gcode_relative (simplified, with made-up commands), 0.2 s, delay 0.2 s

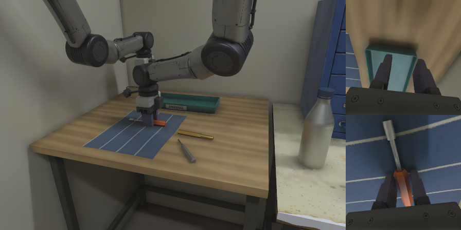R 322 130 14, 0 0 -100, 99 15 0, 28. L 545 300 98, 0 0 -100, 99 15 0, 40. Base. Camera -336 -348 372, 80 46 -38, 49 -87 -3

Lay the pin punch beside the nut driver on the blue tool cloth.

T1 G91 G1 X-11.0 Y-19.3 Z26.6 A-0.1 B0.2 C-4.4 S46.5
M100 (base) 0.3 0.0 0.0
